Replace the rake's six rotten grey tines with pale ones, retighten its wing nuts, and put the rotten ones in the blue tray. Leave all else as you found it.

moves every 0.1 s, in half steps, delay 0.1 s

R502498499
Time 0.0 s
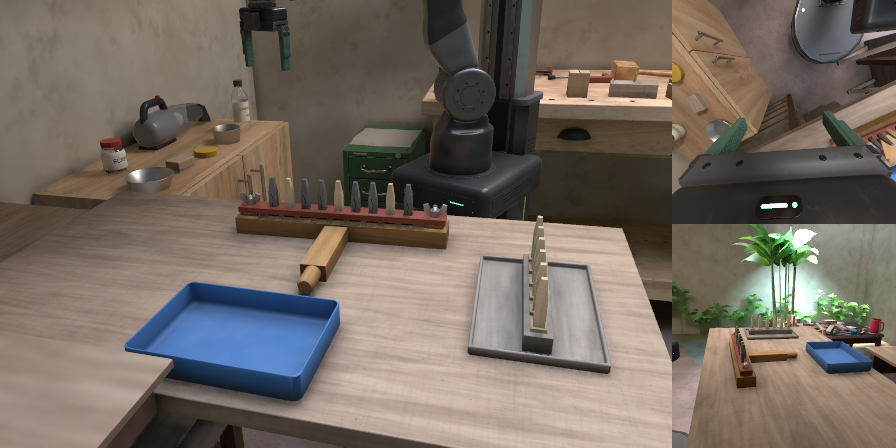C524 R457550590500600500576500435110e543460577

B504497500
B515489500
B528480500
B536475501
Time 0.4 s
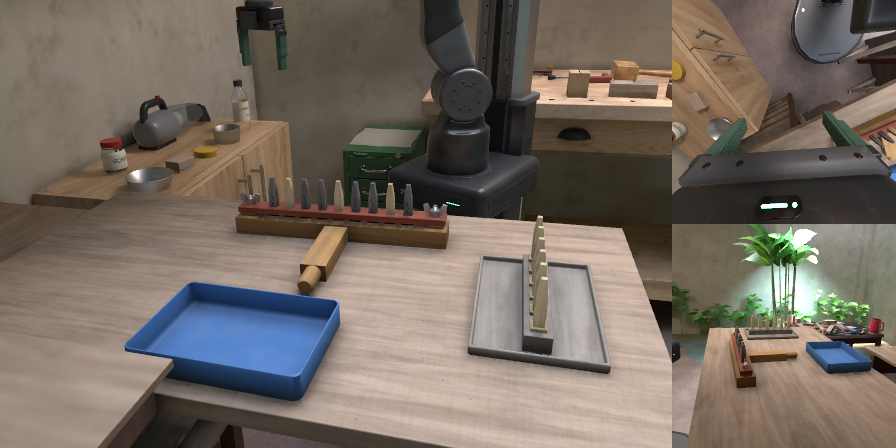C524 R451550588500600500576500435110e536460576

B536475501
B529480500
R506498502 B515489500
hold
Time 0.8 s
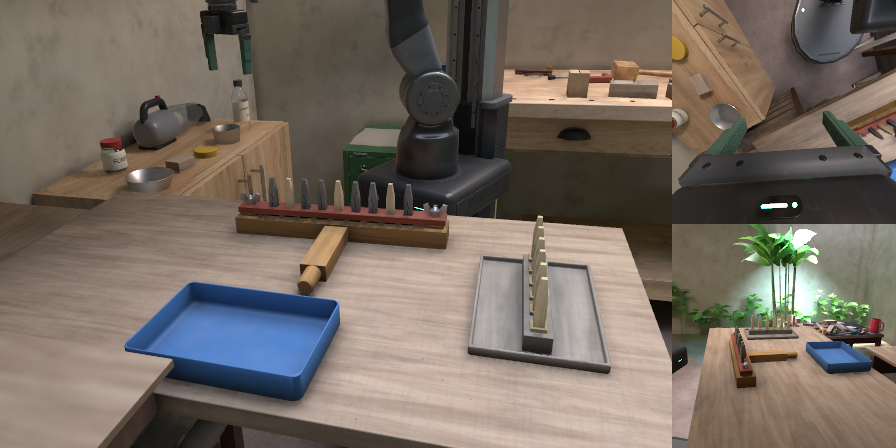C524 R435551584501600500576499435110e522460572

hold
hold
hold
hold
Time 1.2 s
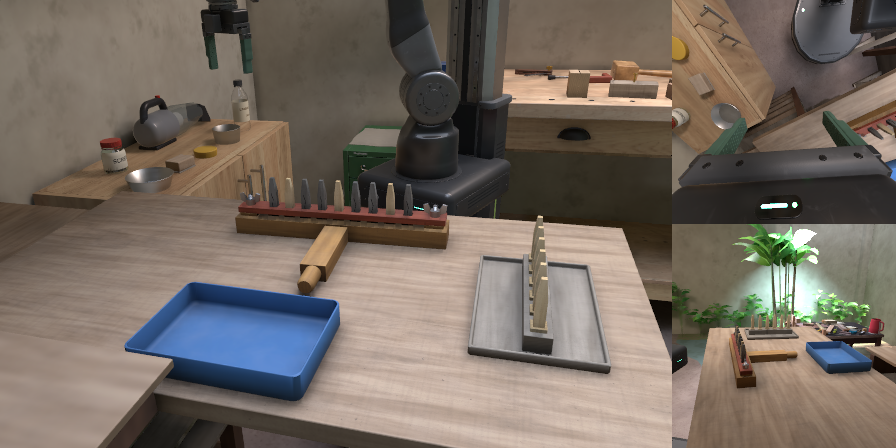C524 R436550585500600500576500435110e522460572

hold
hold
R511504468500516500460
R518510434500536500460
R525514407499550502460
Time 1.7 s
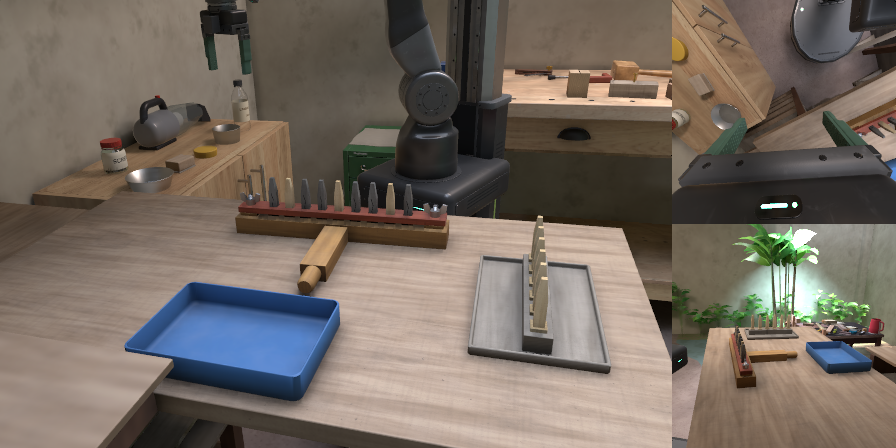C524 R437551580500600500570500429109e524460570

R529518394499558502460
R531520386500562500460
R529520386500562500466
R529518386498562499500
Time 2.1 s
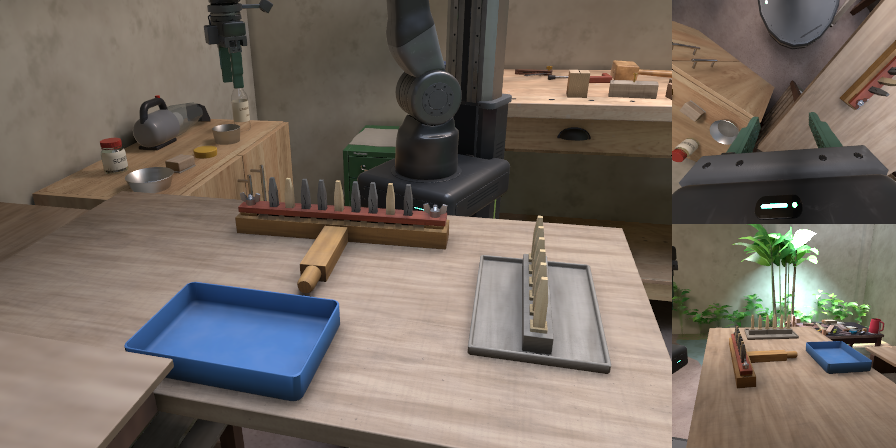C524 R443555557500600501534501406068e527459566

R531520386498562499500
R531520386498562499500
R531522386498562499500
R528526387498562499500
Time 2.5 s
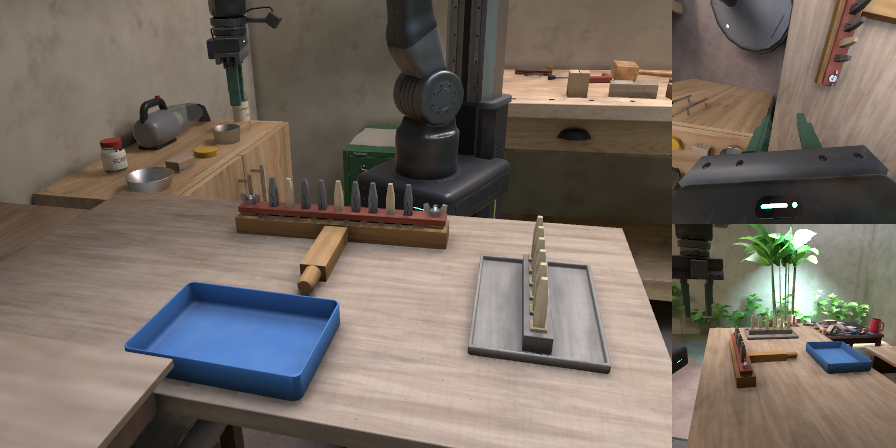C524 R449560533500600501488501401036e527460560

R528532389498560501500
R526546397498556501500
R524560411498550499500
R515566446498532499500
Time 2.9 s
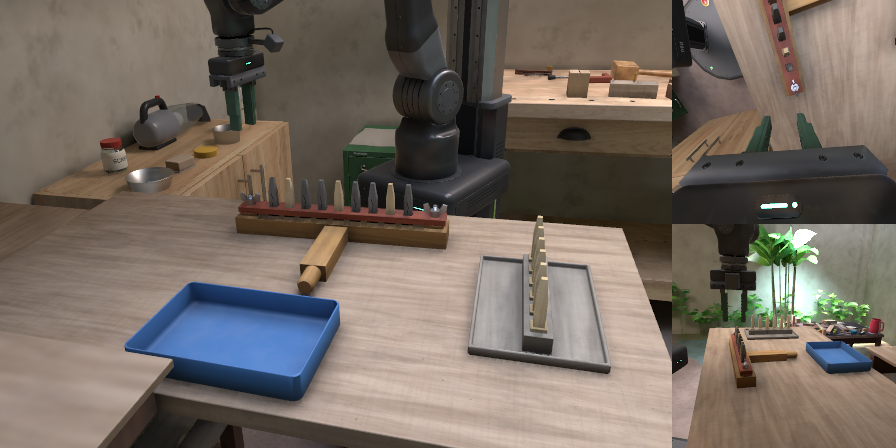C524 R455568510500600501448500415036e522463549

R506560479
R501536498498502499500
hold
R501500502
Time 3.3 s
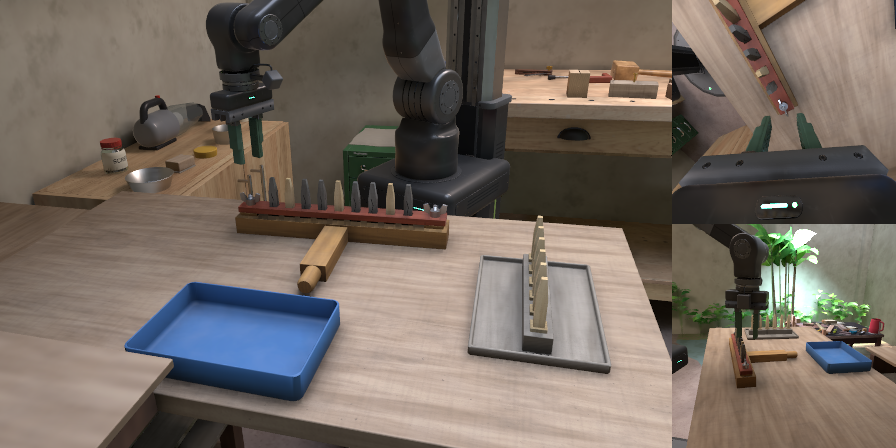C524 R456579505500600500440500420036e519465545

hold
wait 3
R504498501
hold
hold
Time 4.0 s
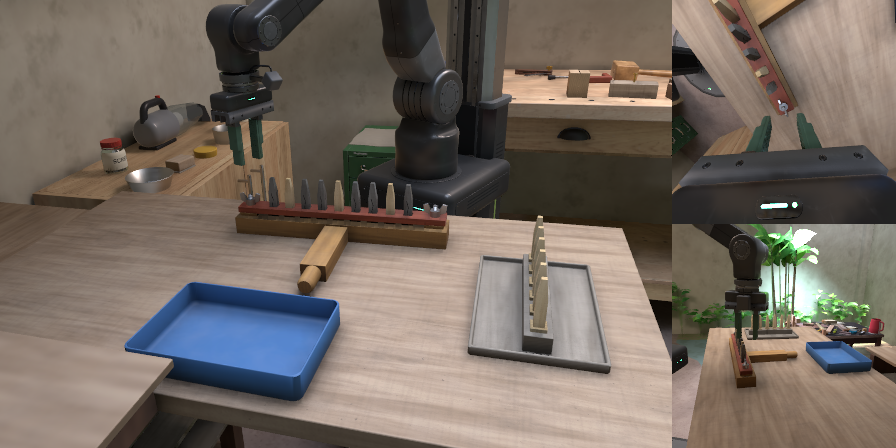C524 R456578505500600500440500420036e519465545

hold
R496532507
R492566512
R493584511
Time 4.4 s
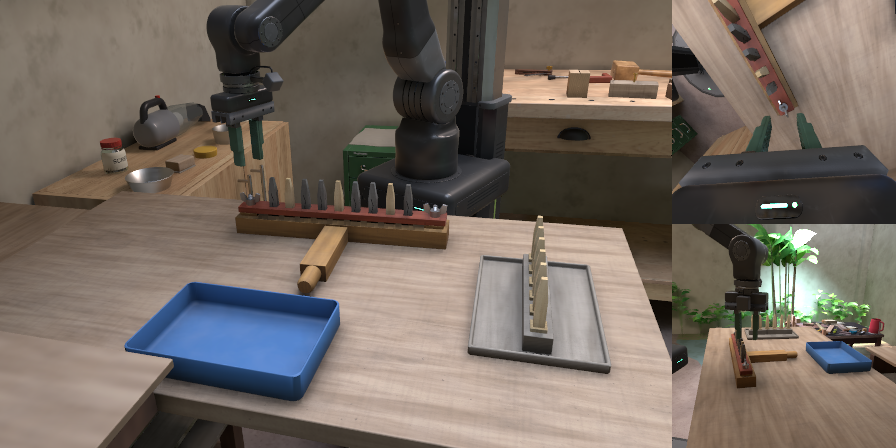C524 R455583506500600500440500420036e516467542

R498580506
R501560502
R501538502
R502518501
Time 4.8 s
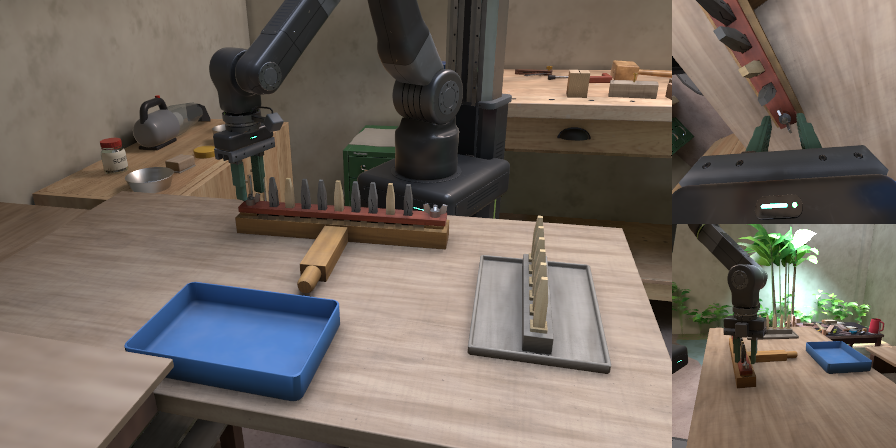C524 R455598507500600500440500420036e509471536

hold
hold
R501498502
R501498502500500500464
hold
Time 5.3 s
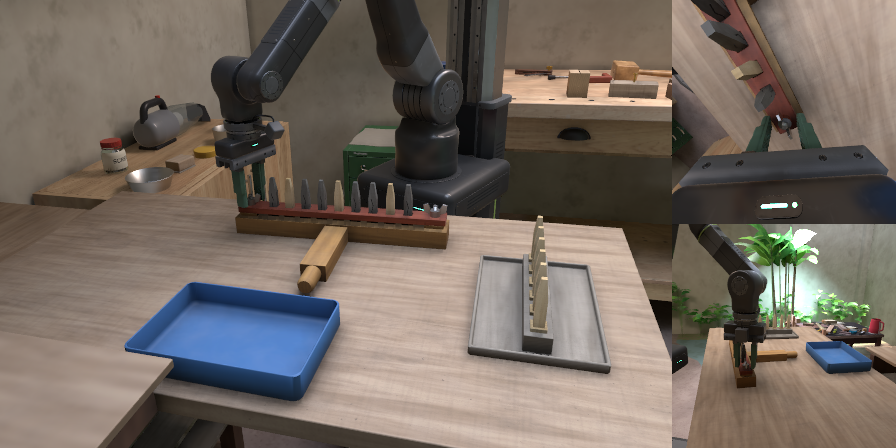C524 R455600507500600500440500420036e508472536

hold
hold
hold
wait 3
R502500501500468500500
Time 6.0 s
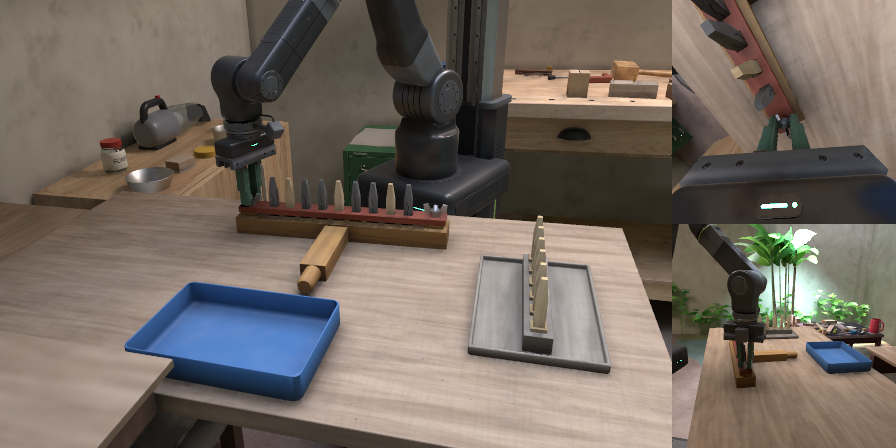C524 R455600507500600500440500420017e509472536

R502498501500434500500
R502500501500408500500
R501500502500394500500
R501500502500390500500
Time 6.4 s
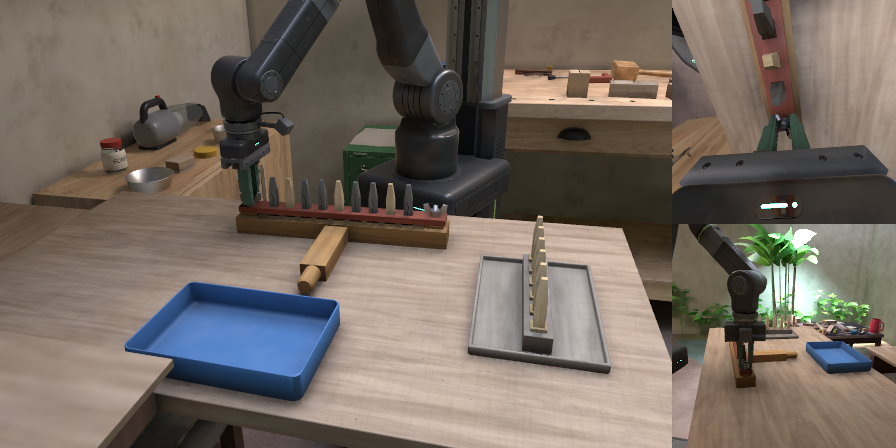C524 R455600507500600500488500401017e509472536

R501500502500388500500
R501498502500388500500
R501498502500388500500
R501498502500388500500
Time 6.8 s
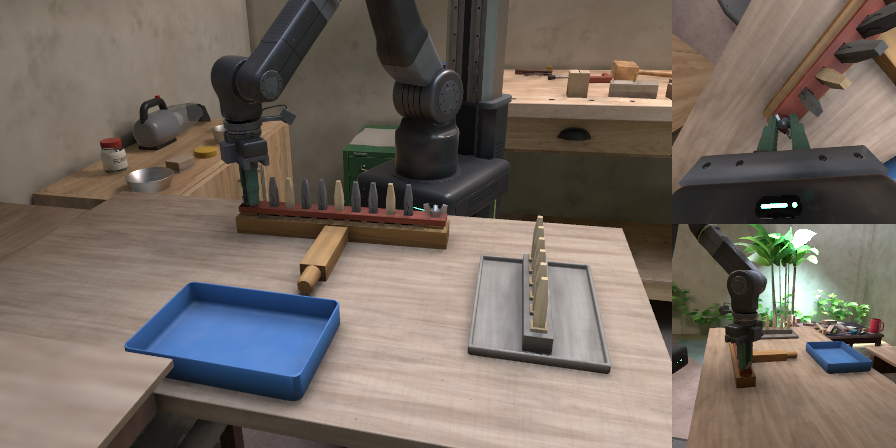C524 R455600507500600500565500424017e509472536

R501498502500388500500
R502498501500388500500
R500498500500388500500
R500498500500388500500
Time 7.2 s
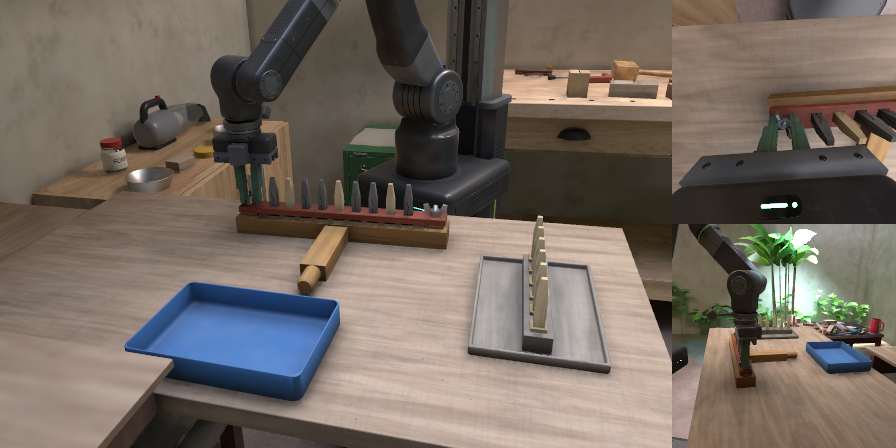C524 R454600507500600500600500497017e508472536

R500498500500388500500
R500498500500388500500
R500500500500388500500
R502500501500388500500
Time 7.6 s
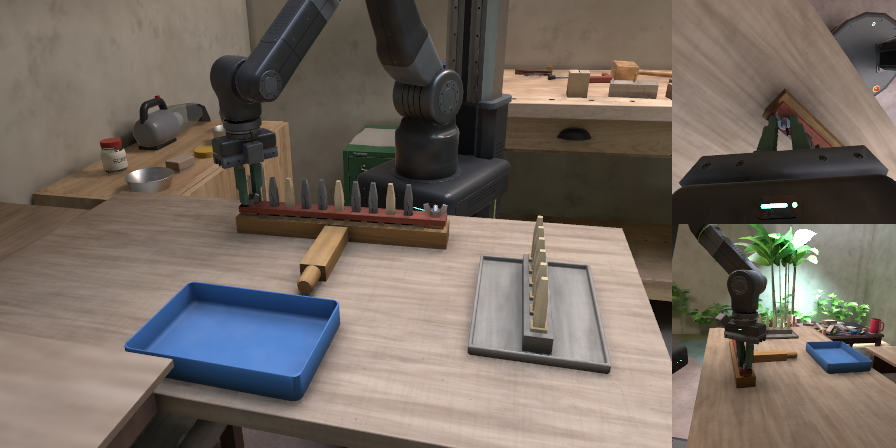C524 R454600507500600500569500572017e508472536

R502500501500388500500
R502498501500388500500
R502498501500390500500
R502498501500402500500
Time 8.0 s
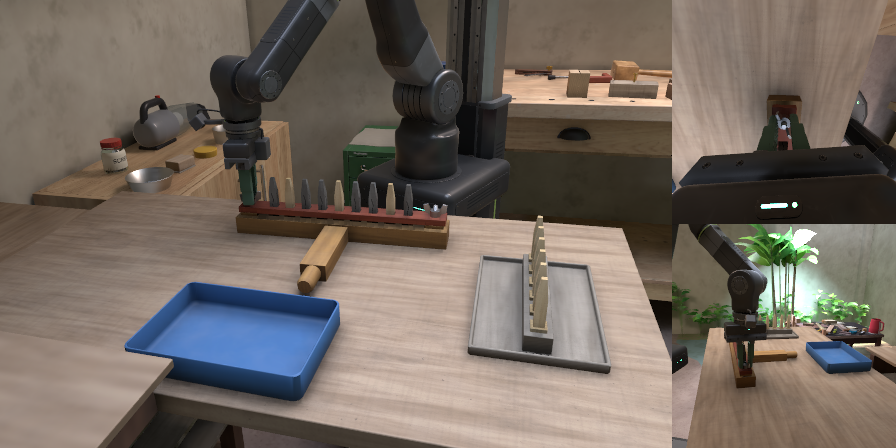C524 R454600507500600500493500600017e508472536

R502498501500420500500
R502500501500452500500
hold
hold
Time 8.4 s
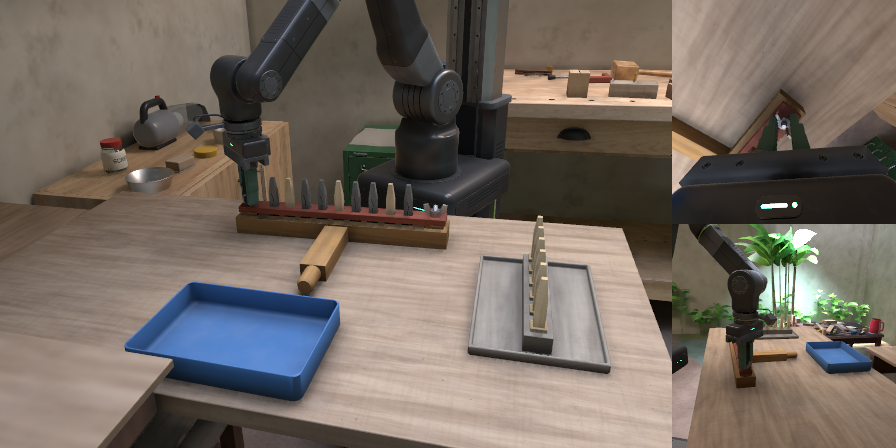C524 R454600507500600500447500585017e508472536

R502500501500500500500
R502500501500500500519
hold
hold
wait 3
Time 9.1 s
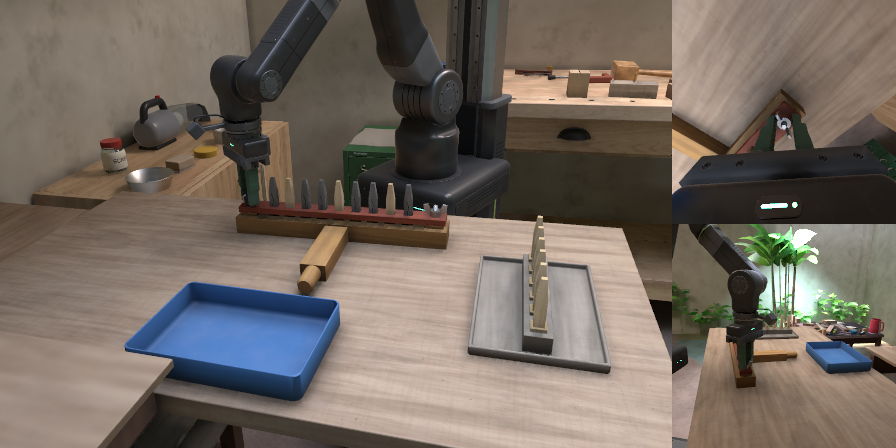C524 R454600507500600500447500585036e508472536

hold
hold
R501480502500518500500
R501462502500540500500
R501464502499572502500
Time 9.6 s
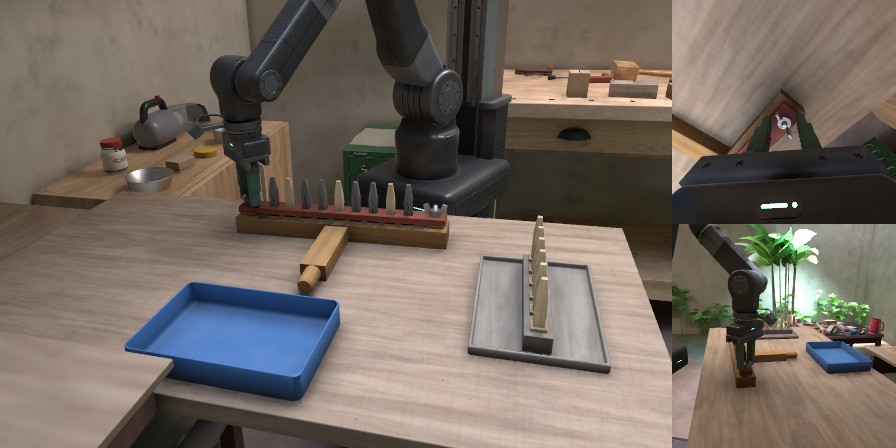C524 R454597507500600500455500589036e510470538

R501476502500600500500
R502488501500612500500
R502496501500616500500
R503500503500616500500
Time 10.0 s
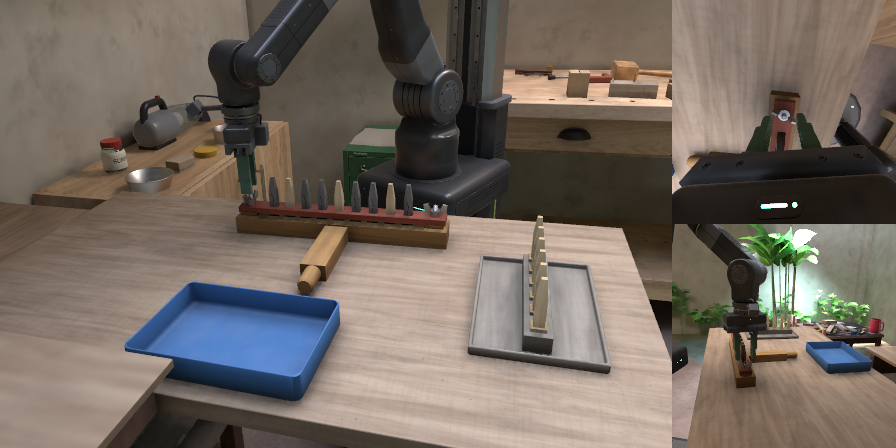C524 R454593507500600500526500596036e512469539

R501498502500616500500
R502498501500616500500
R502498501500616500500
R502500501500616500500
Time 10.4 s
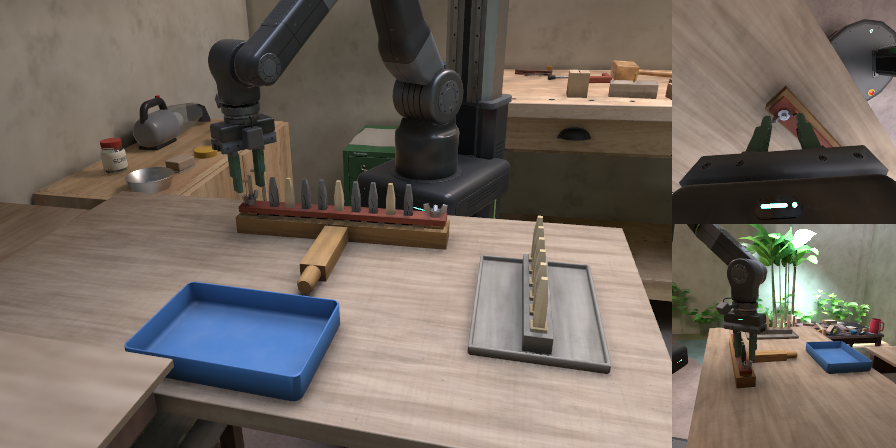C524 R454593507500600500591500542036e512469539

R501500502499614502500
R501500502500614500500
R502498501500616500500
R502498501500616500500
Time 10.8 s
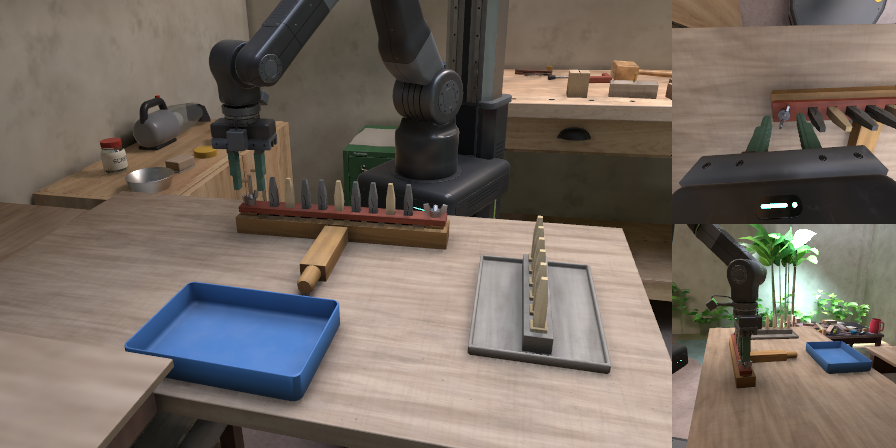C524 R454593507500600500591500459036e512469539

R502498501500616500500
R501498502498616499500
R501500502499616502500
R502498501500616500500
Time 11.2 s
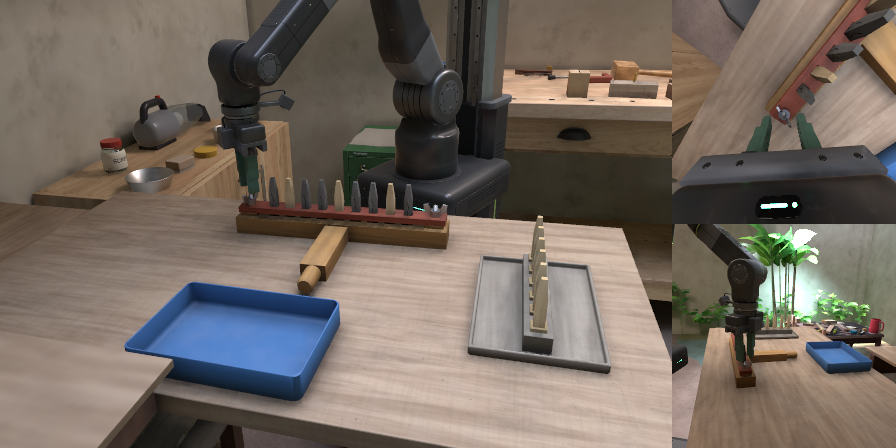C524 R454593507500600500528500404036e512469539

R502498501500616500500
R502498501500616500500
R502500501499616502500
R502500501499616502500
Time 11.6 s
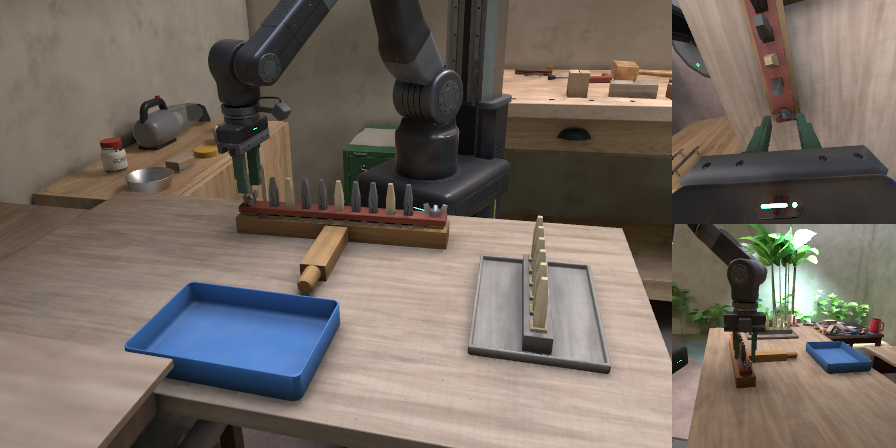C524 R454593507500600500445500417036e512469539

R501500502498614499500
R501506502498614499500
R501514502500610500500
R502528501500586500500
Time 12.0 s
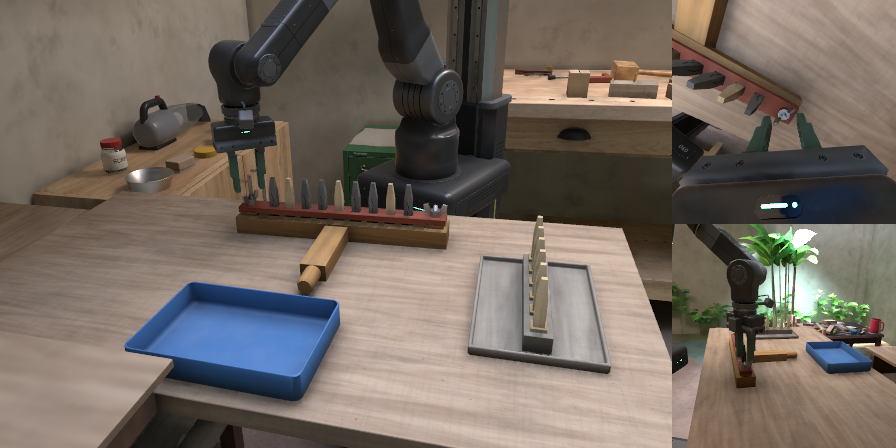C524 R454594507500600500401500487036e511470538

R500534500500556500500
R502524501500528500500
hold
hold
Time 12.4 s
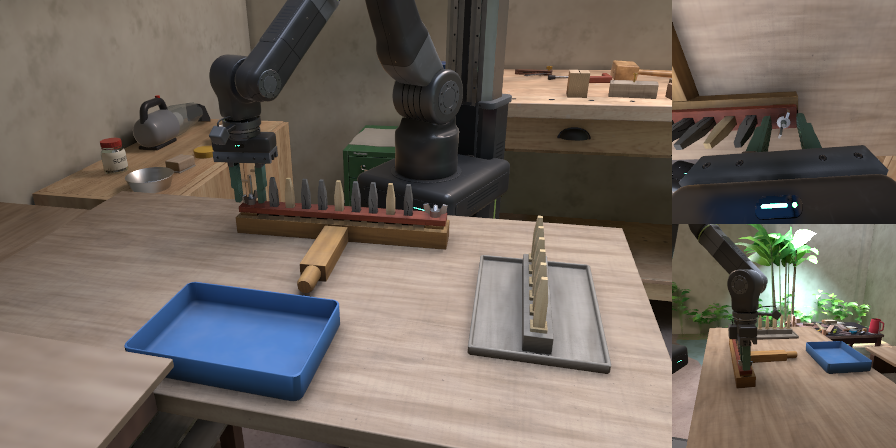C524 R454600507500600500403500523036e508472536

hold
R500500500499500502464
hold
hold
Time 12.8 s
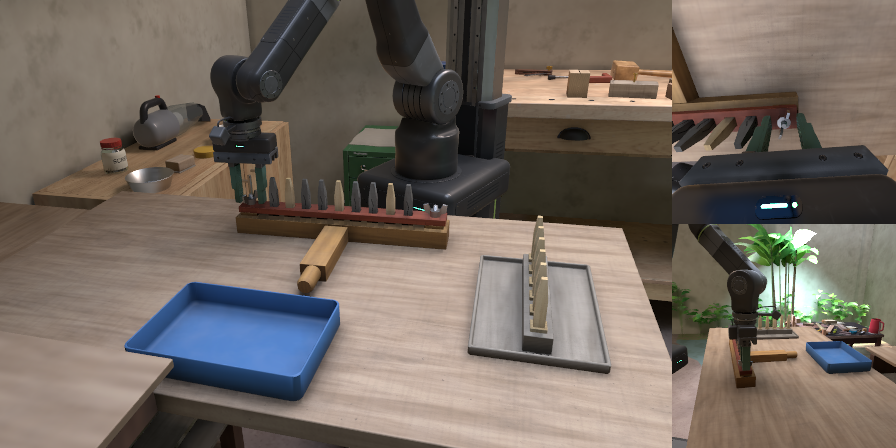C524 R454600507500600500403500523036e509472536

R501498502
hold
hold
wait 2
R501498502500468500500
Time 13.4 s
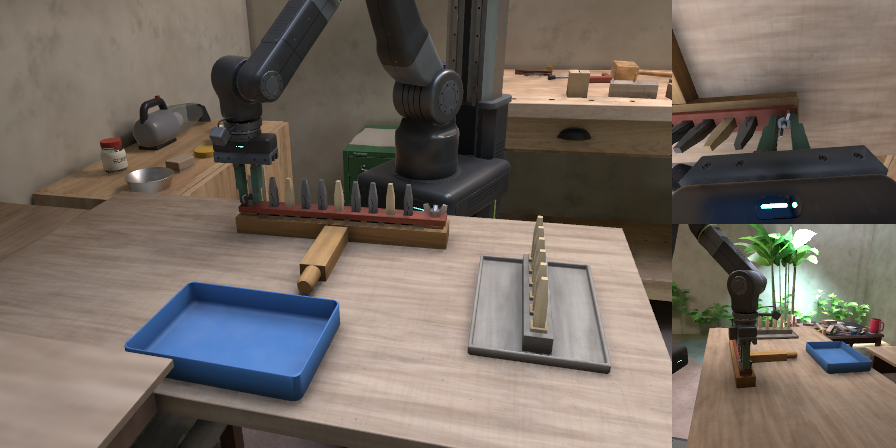C524 R454600507500600500403500523017e509471536

R501498502500432500500
R501498502500410500500
R501498502500398500500
R501498502500392500500
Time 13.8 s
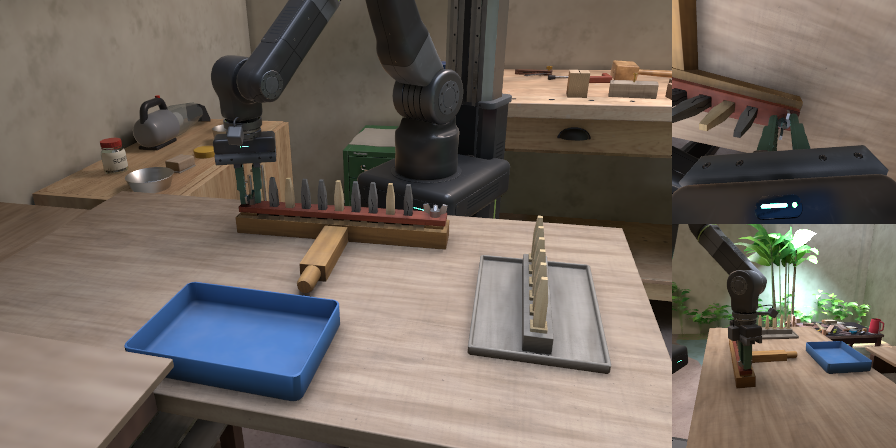C524 R454600507500600500404500472017e509471536

R501498502502390501500
R501498502502390501500
R501498502502390501500
R501498502500390500500
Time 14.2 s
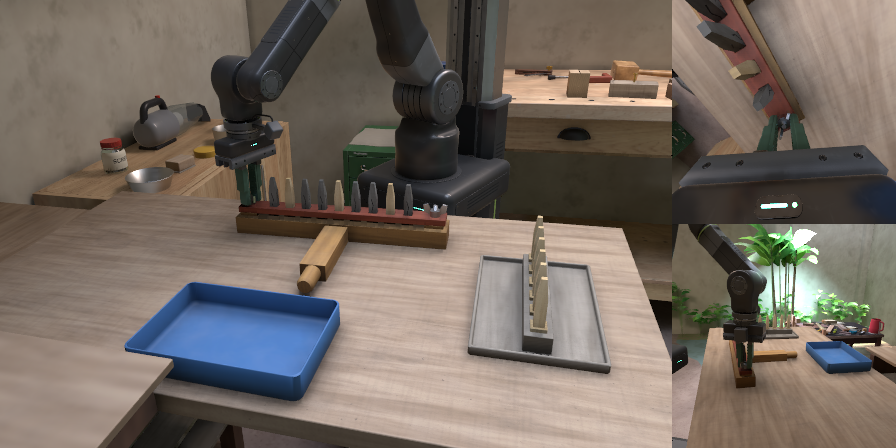C524 R454600507500600500455500411017e509471536

R501498502500390500500
R501498502500390500500
R501498502502390501500
R502498501502390501500
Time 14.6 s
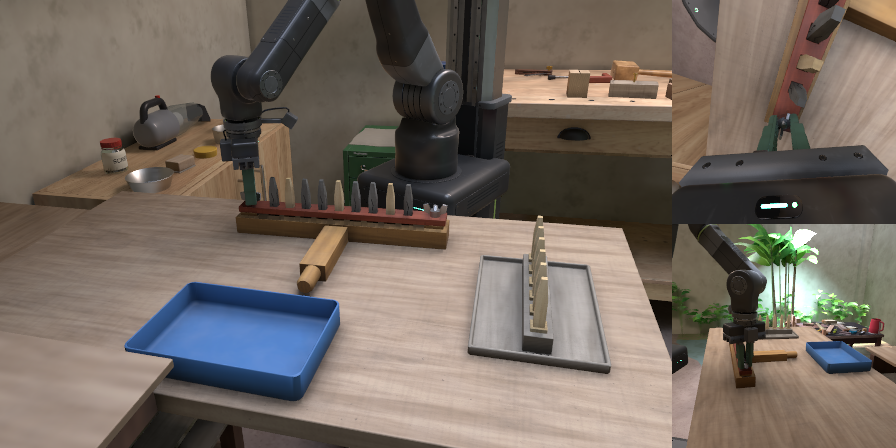C524 R454600507500600500534500406017e509471536

R502498501500390500500
R502498501500390500500
R501498502500390500500
R502498501500390500500
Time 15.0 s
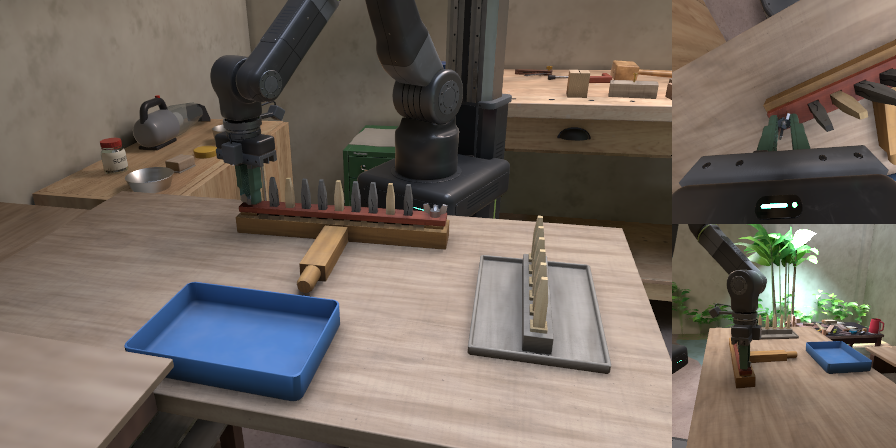C524 R454600507500600500592500461017e508471536

R502498501500390500500
R502498501499390502500
R502498501499390502500
R502498501500390500500
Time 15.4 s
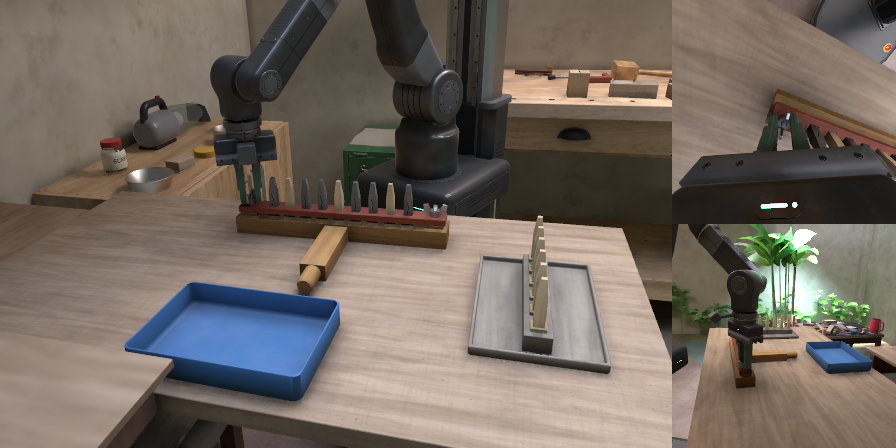C524 R454600507500600500591500541017e509471536

R502498501500390500500
R502498501500390500500
R502498501500390500500
R502498501500390500500
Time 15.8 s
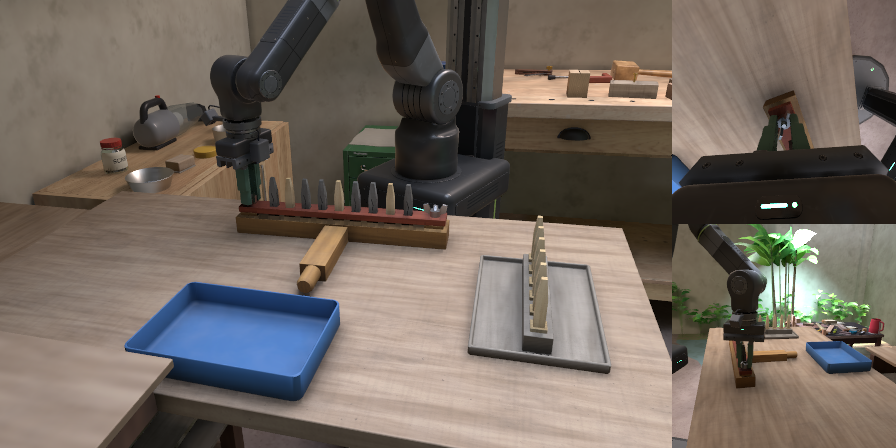C524 R454600507500600500532500595017e509471536

R502498501500392500500
R502498501500402500500
R502498501500420500500
R502498501500454500500
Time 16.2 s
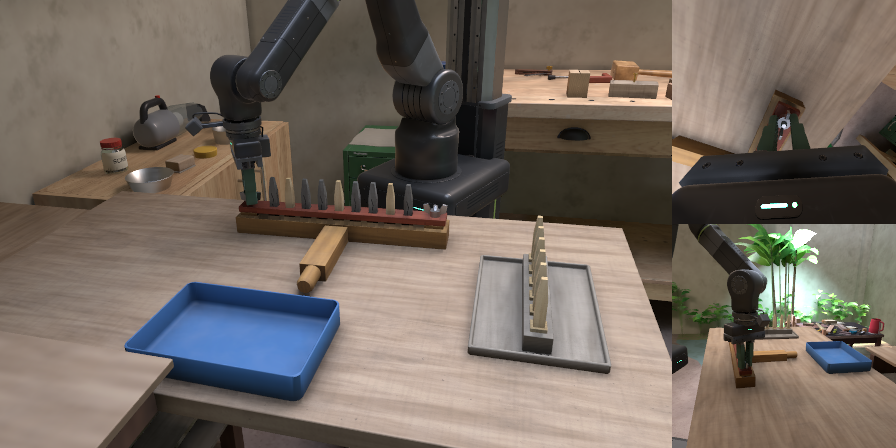C524 R454600507500600500459500591017e509471536

hold
hold
hold
R502498501500500500519
hold
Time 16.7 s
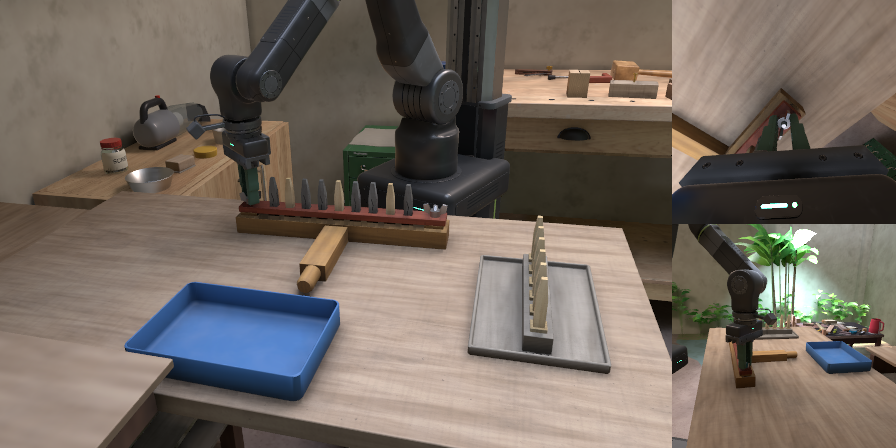C524 R454600507500600500447500585017e509471536

hold
hold
hold
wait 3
R501480502499518502500
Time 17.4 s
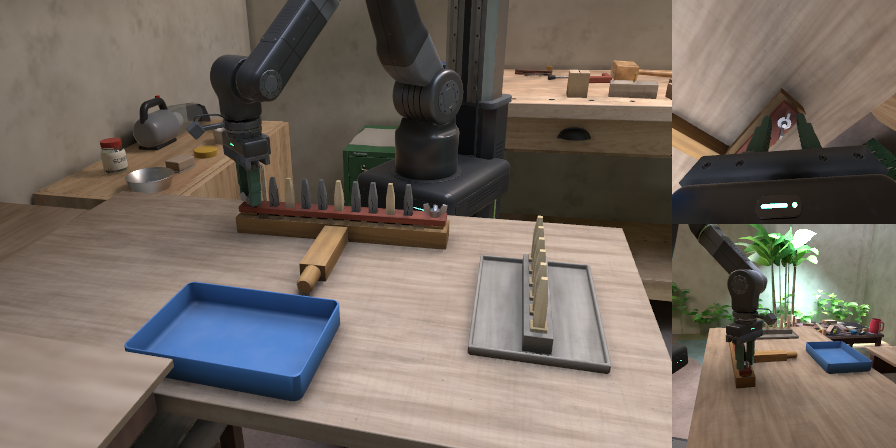C524 R454599507500600500447500585036e509471536

R501464502499540502500
R502464501500568500500
R502476501500592500500
R500488500500604500500
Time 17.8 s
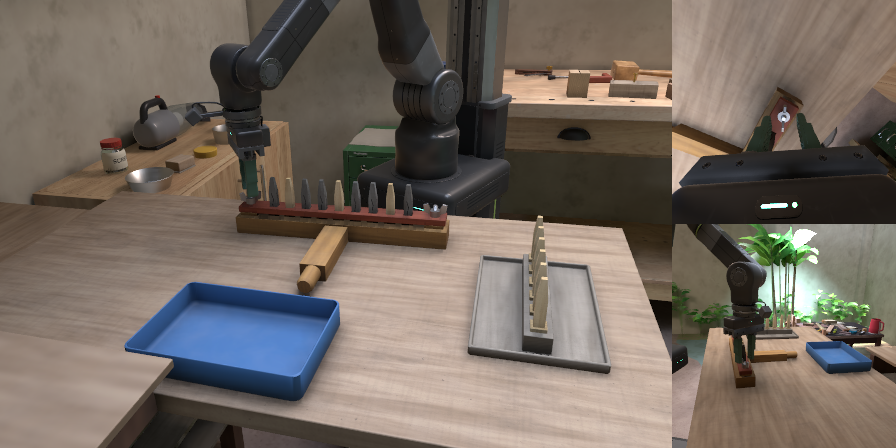C524 R454594507500600500482500598036e512469539

R502496501500608500500
R502500501500608500500
R502500501500608500500
R501498502500608500500
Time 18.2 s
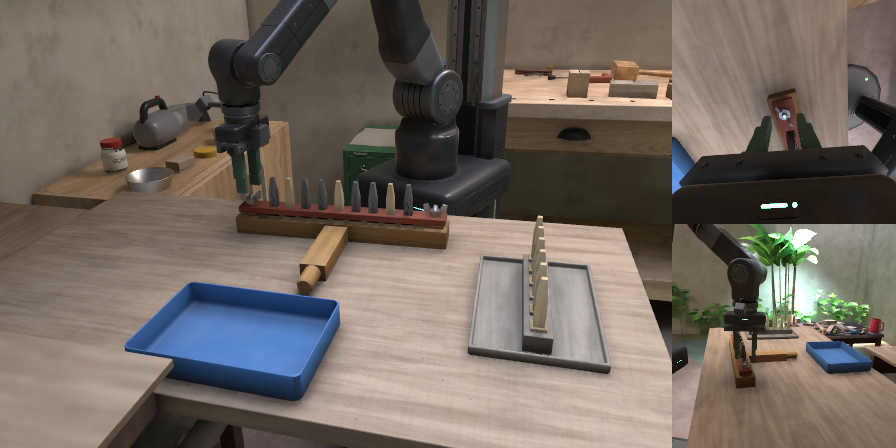C524 R454593507500600500558500581036e512469539

R501498502500608500500
R502498501499606502500
R502500501499606502500
R502500501498608499500
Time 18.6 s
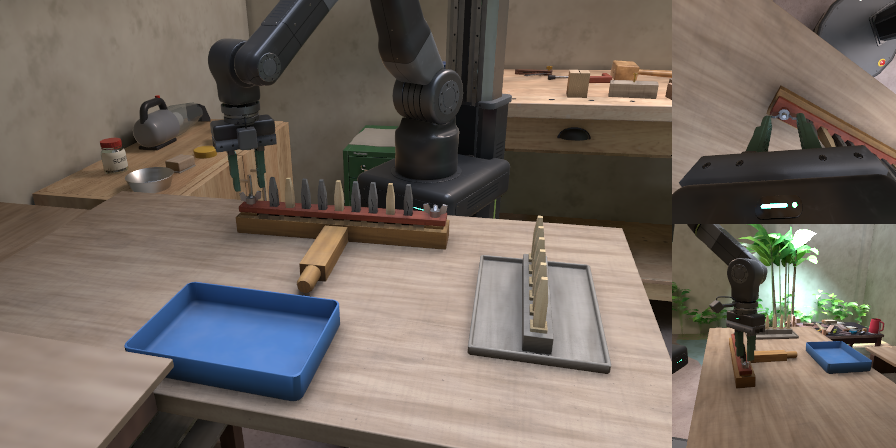C524 R454593507499600500599500515036e512469539

R501498502498608499500
R501498502500608500500
R502498501500608500500
R502500501500606500500
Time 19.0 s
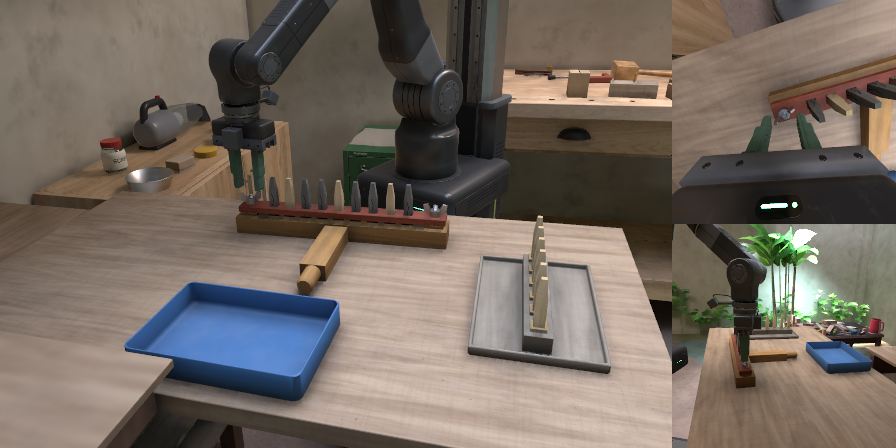C524 R454593507500600500579500439036e512469539

R502500501500606500500
R501506502500608500500
R502516501498604499500
R502528501498580499500
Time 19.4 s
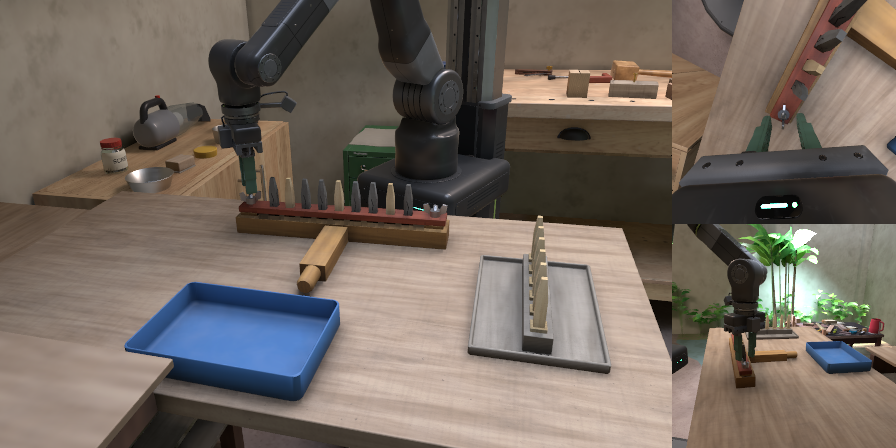C524 R454594507500600500511500401036e511470538

R502534501500552500500
R501524502500526500500
hold
hold
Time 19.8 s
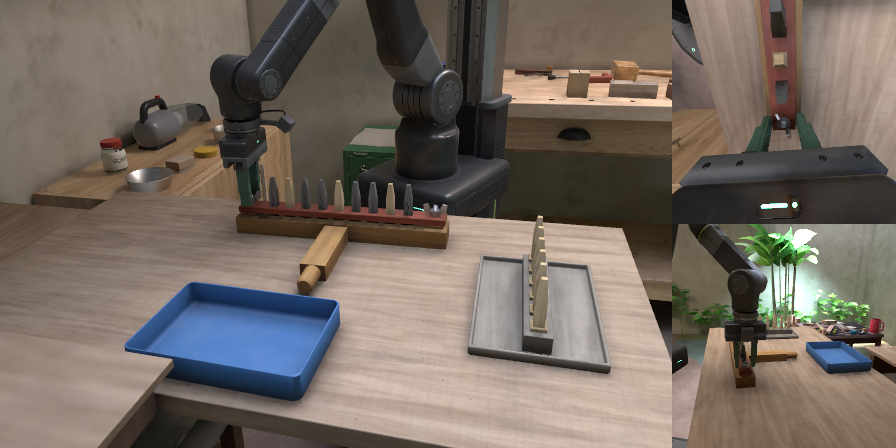C524 R454600507500600500477500403036e509471536

R502498501500500500500
hold
hold
R501498502499500502464
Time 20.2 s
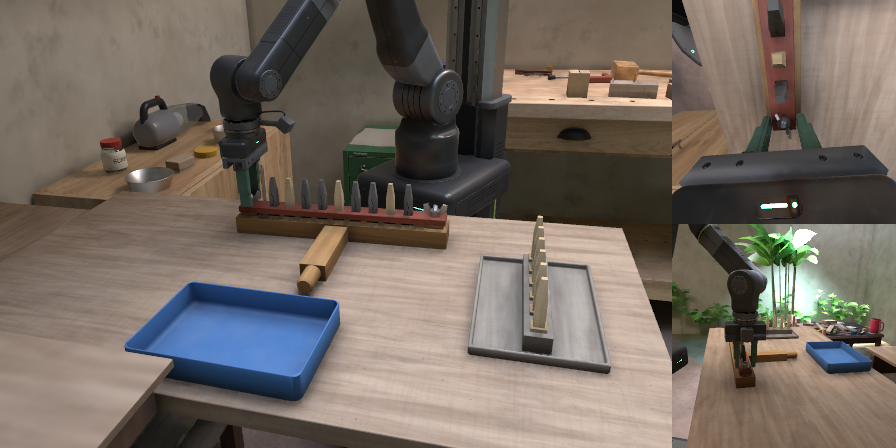C524 R454600507500600500477500403036e508472536

hold
R502498501500500500500
hold
hold
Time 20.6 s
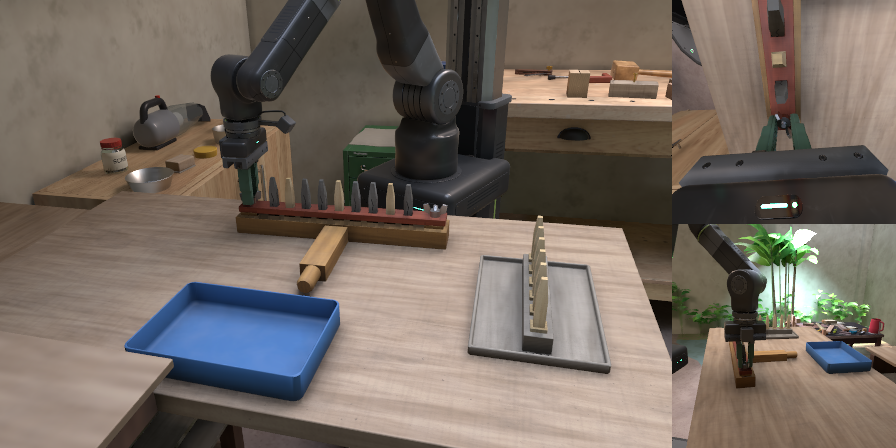C524 R454599507500600500477500403017e509471536

hold
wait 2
R502498501500468500500
R502498501500432500500
R502498501500408500500
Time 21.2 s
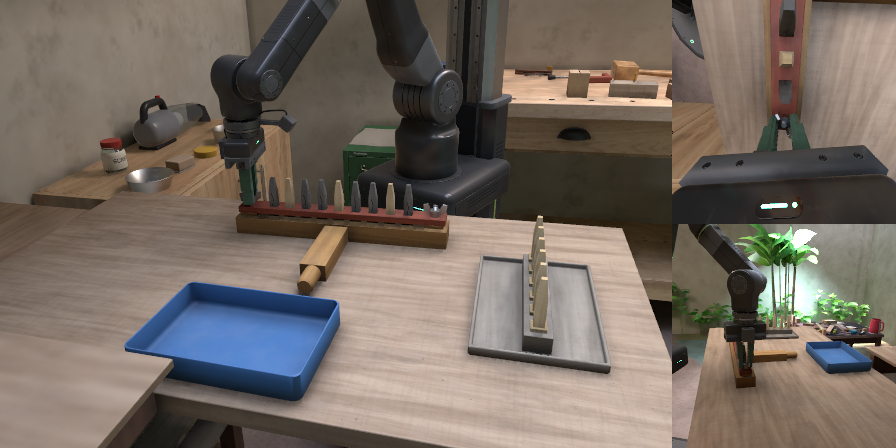C524 R454599507500600500501500400017e509471536

R502498501500396500500
R502498501500390500500
R502498501500388500500
R502498501500388500500
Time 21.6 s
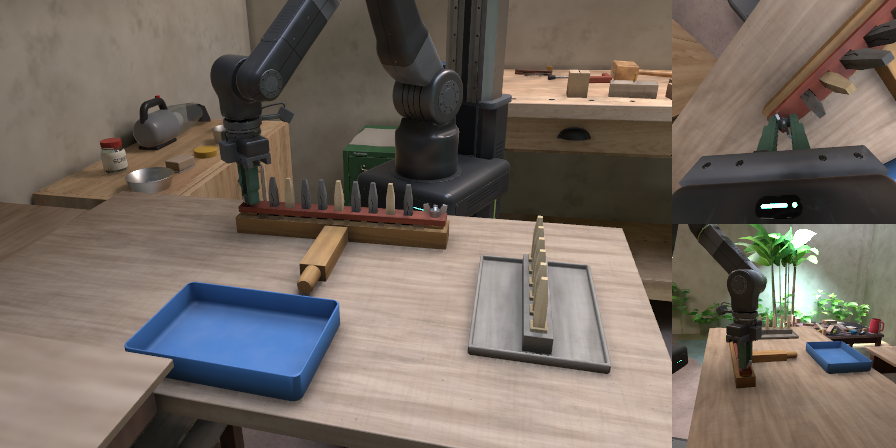C524 R454599507500600500573500431017e509471536

R502498501500388500500
R502498501500388500500
R502498501500388500500
R502498501500388500500
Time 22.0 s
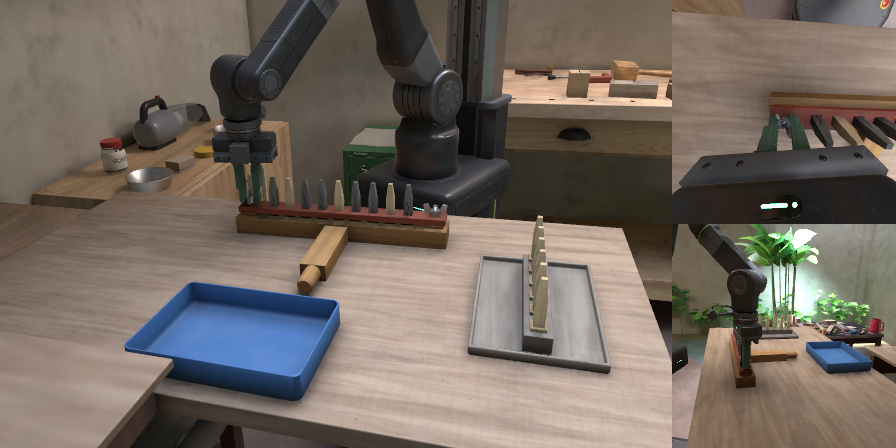C524 R454599507500600500600500508017e509471536

R502498501500388500500
R502498501500388500500
R502498501499388502500
R502498501499388502500
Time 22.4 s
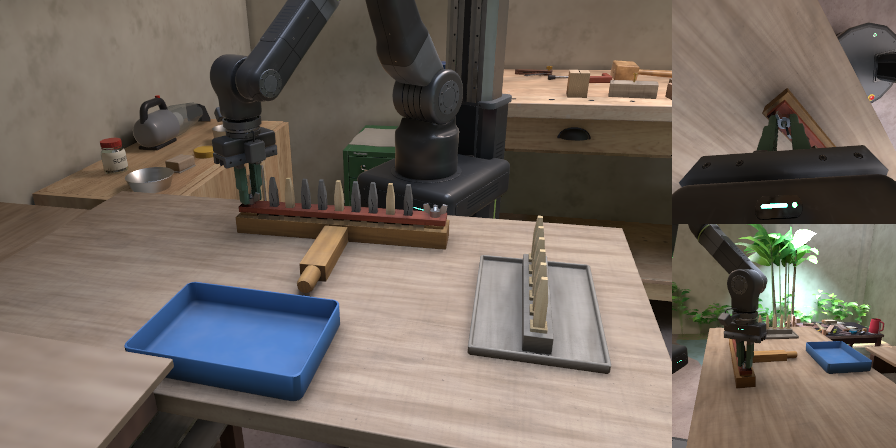C524 R454599507500600500561500579017e509471536

R502498501500388500500
R502498501500388500500
R502498501500390500500
R502498501500402500500
